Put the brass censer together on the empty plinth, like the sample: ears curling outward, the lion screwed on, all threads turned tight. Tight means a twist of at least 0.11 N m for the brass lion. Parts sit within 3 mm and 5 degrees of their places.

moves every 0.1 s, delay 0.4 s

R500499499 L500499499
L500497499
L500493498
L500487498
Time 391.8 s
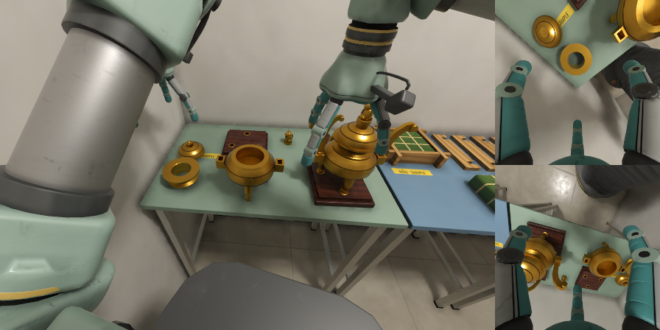C542 R539553328500600500405500530142t500418647i571541647m429541647e594510287 L446561370500600500595500470142t500582647i571459647m429459647e482492310 E518542

L500481498
L500479499
L500482499
L500488499
hold
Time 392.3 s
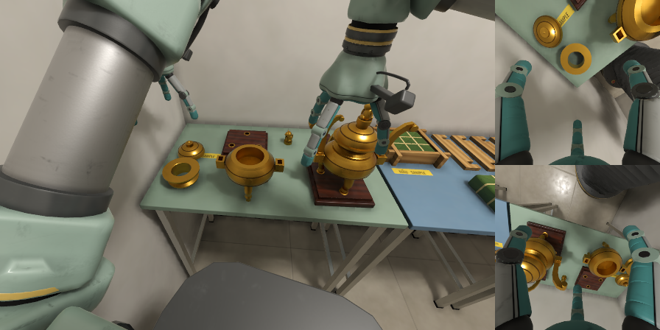C542 R539553328500600500405500530142t500418647i571541647m429541647e594510287 L446559370500600500595500470142t500582647i571459647m429459647e481492309 E518542

hold
hold
hold
hold
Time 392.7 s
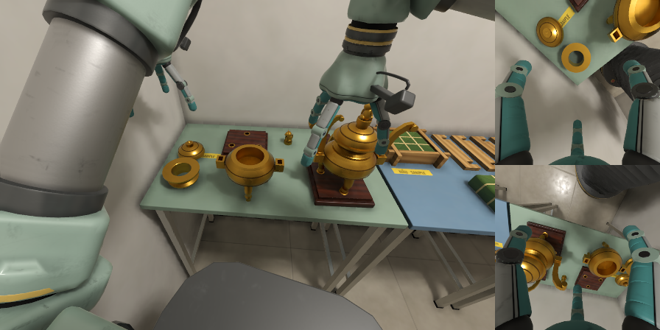C542 R539553328500600500405500530142t500418647i571541647m429541647e594510287 L446554370500600500595500470142t500582647i571459647m429459647e480490308 E518542

L500498497
hold
hold
L500498498
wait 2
B501500499
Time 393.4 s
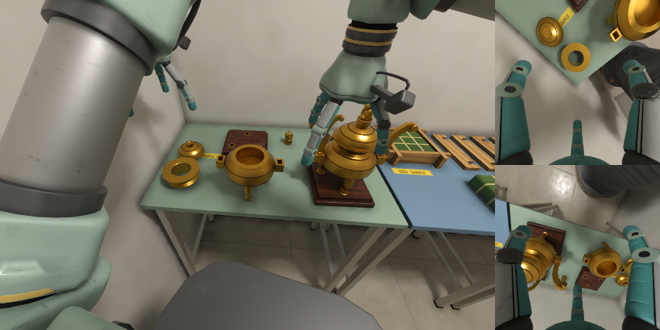C542 R539553328500600500405500530142t500418647i571541647m429541647e594510287 L446554370500600500595500470142t500582647i571459647m429459647e480490308 E517542

B504497492
B510491481
B517484467
B523478454
B528473442
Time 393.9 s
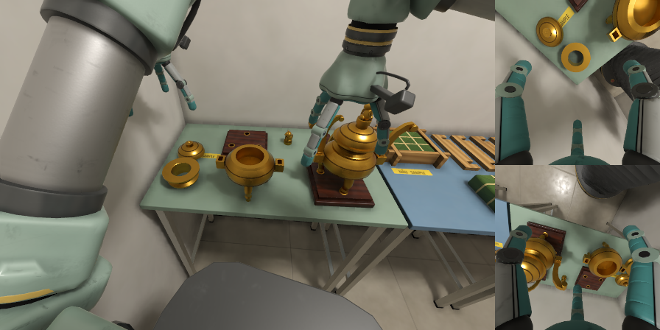C542 R539553328500600500405500530142t500418647i571541647m429541647e594510287 L446553370500600500595500470142t500582647i571459647m429459647e480490308 E517542

B533468432
B536465425
B538463421
B539462419
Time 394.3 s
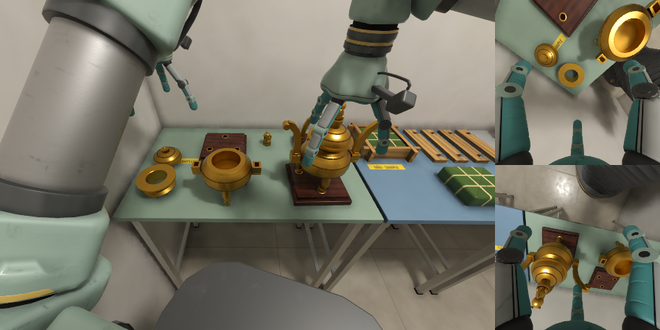C542 R540553328500600500405500530142t500418647i571541647m429541647e596511287 L447554370500600500595500470142t500582647i571459647m429459647e482490308 E518542

B539461419
B538462421
B535465427
B532469434
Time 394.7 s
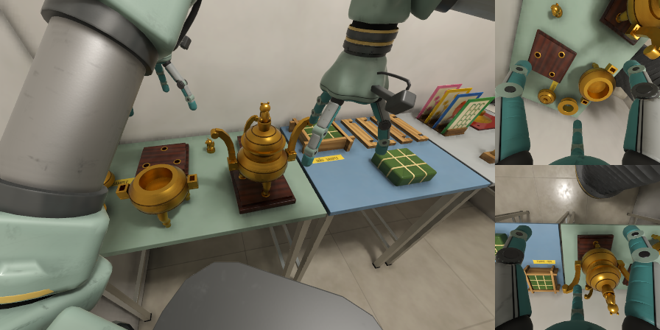C542 R539554328500600500405500530142t500418647i571541647m429541647e594510286 L446554370500600500595500470142t500582647i571459647m429459647e481490307 E518542

B527474444
B522480456
B515486469
B508493483
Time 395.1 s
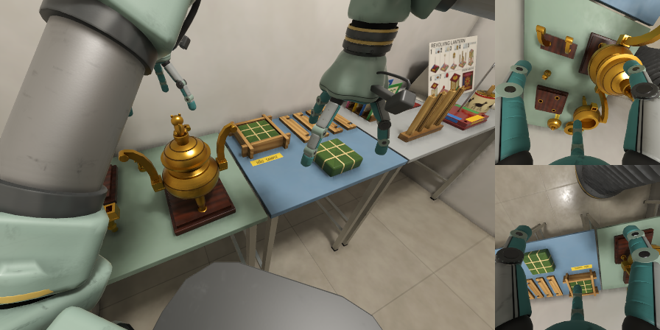C543 R539554327500600500405500530142t500418647i571541647m429541647e590510287 L445554369500600499595500470142t500582647i571459647m429459647e475490305 E517542

hold
hold
hold
hold
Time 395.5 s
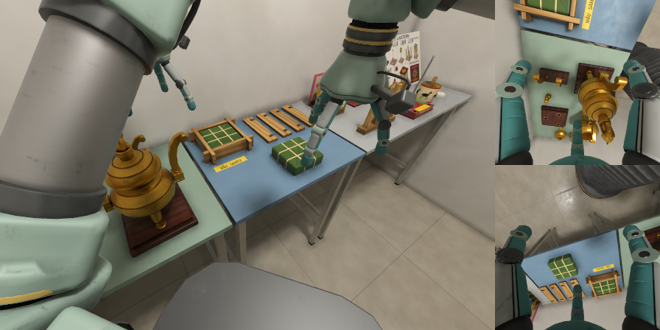C543 R539553327499600500405499530142t500418647i571541647m429541647e593510286 L445553369499600500595501470142t500582647i571459647m429459647e479489307 E517542

hold
hold
hold
hold
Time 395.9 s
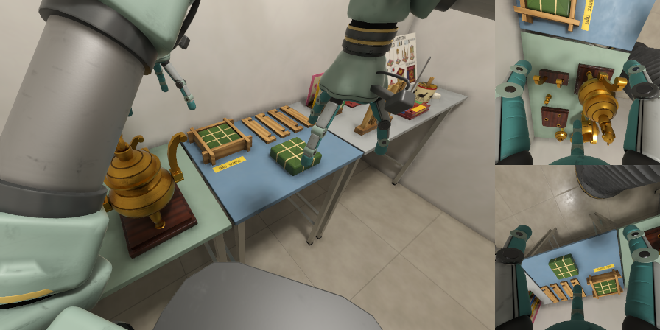C542 R539553328500600500405500530142t500418647i571541647m429541647e594510287 L446553370500600500595500470142t500582647i571459647m429459647e481490308 E518542

hold
hold
hold
hold
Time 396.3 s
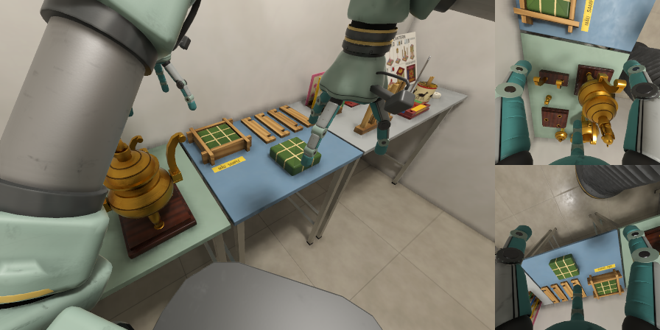C542 R539554328500600500405500530142t500418647i571541647m429541647e593510287 L446554370500600500595500470142t500582647i571459647m429459647e480490308 E517542

E508499
E530497
E562494
E598490
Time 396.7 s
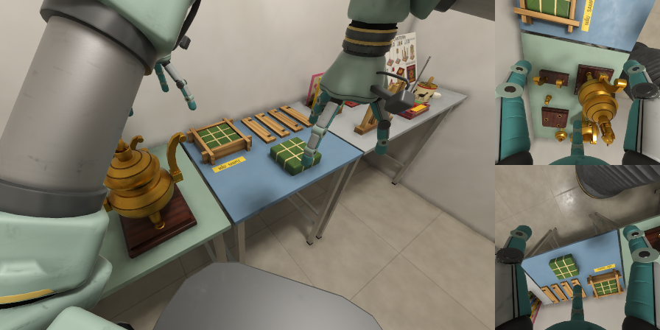C542 R539553328500600500405500530142t500418647i571541647m429541647e594510287 L446553370500600500595500470142t500582647i571459647m429459647e480490308 E518542

E626487
E642486
E643486
E628487
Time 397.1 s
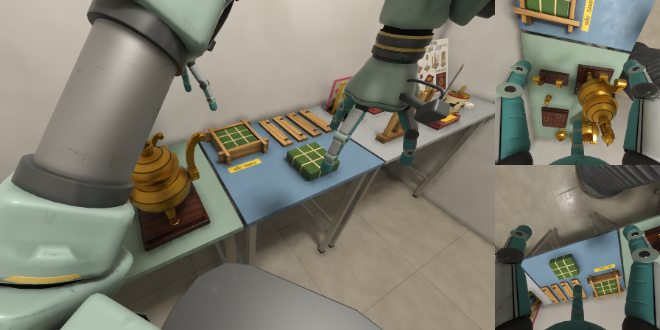C542 R552554321500600500409500542142t500418647i571541647m429541647e601511273 L465554375500600500591500458142t500582647i571459647m429459647e491490310 E525542

E600490
E562494
hold
hold
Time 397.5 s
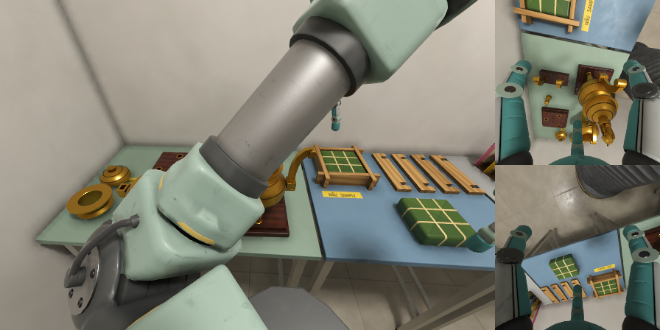C539 R590555285500600500440500580142t500418647i571541647m429541647e610512220 L538555374500600500560500420142t500582647i571459647m429459647e530491303 E553539

hold
hold
hold
hold
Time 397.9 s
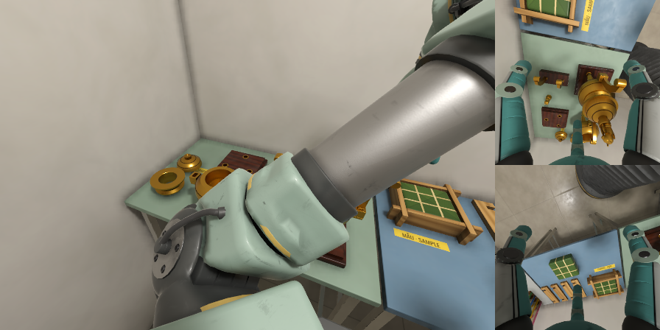C537 R604556251500600500470500595142t500418647i571541647m429541647e601513183 L585556352500600500530500405142t500582647i571459647m429459647e554492289 E573537

hold
Lt500505498i504498498m496498498
Lt500514492i512493493m488493493
Lt500523485i520489486m480489486
Lt500521483i520488484m480488484
Lt500514488i514492488m486492488
hold
Lt500502498
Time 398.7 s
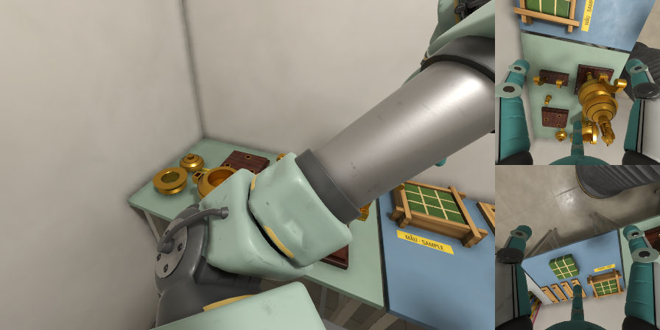C537 R604556250500600500471500596142t500418647i571541647m429541647e600513182 L587556351500600500529500404142t500588644i575457645m425457645e554492288 E574537

hold
L498499500t500495503i496502503m504502503
L492500504500497500500t500488510i489507508m511507508
L483502509500494500500i489507508m511507508
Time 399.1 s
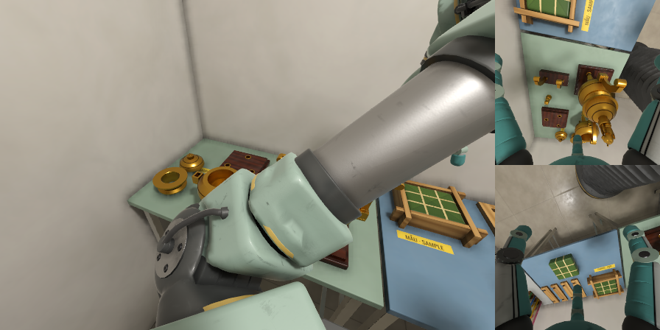C537 R604556250500600500471500596142t500418647i571541647m429541647e600513182 L587556351500600500529500404142t500608628i594446630m406446630e554492288 E574537

L467505519500487500500t500489508i490506507m510506507
L451508528500481500500t500492504i491505505m509505505
L436510534500475500500t500497502i497501502m503501502e493496521
L427513535500473500500t500496502i492504504m508504504e491495525
L422514532501471500500t500487505i481511508m519511508e489495526
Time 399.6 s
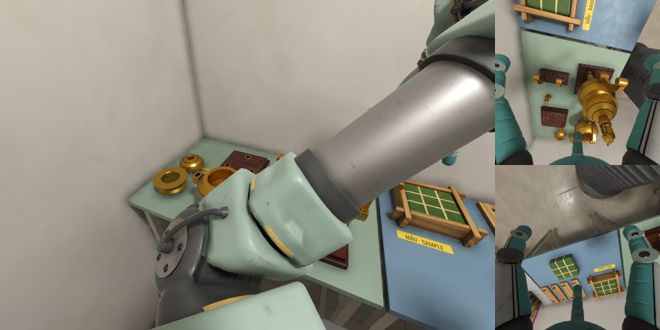C537 R604556250500600500471500596142t500418647i571541647m429541647e600513182 L586556352500600500530500405142t500602633i588449634m412449634e554492288 E574537

L419516527501470500500t500501500i501500500m499500500
L417516521501469500500t500493504i492505504m508505504
L416517515500470500500t500507498i511494496m489494496e489499528
L415518509500470501500t500505498i508495496m492495496e487498528
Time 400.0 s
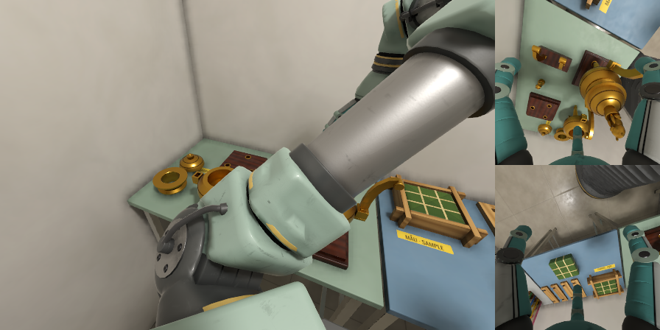C537 R604556250500600500471500596142t500418647i571541647m429541647e600513182 L567560362500600500553500416142t500593639i579454640m421454640e552490294 E574537

L415519503500470501500e485498529
L415520496500470501500e485499529
L416520491500470501500e483500531
L417522485500470501500e480501533
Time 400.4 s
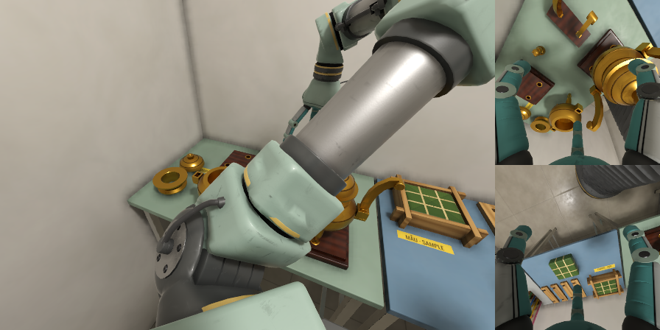C537 R604556250500600500471500596142t500418647i571541647m429541647e600513182 L540565370501600500579499439142t500587643i572459644m428459644e548489303 E574537

L420524481501471501500e477502535
L428526478501473501500e476503534
L438526478500477501500
L456523483500483501500
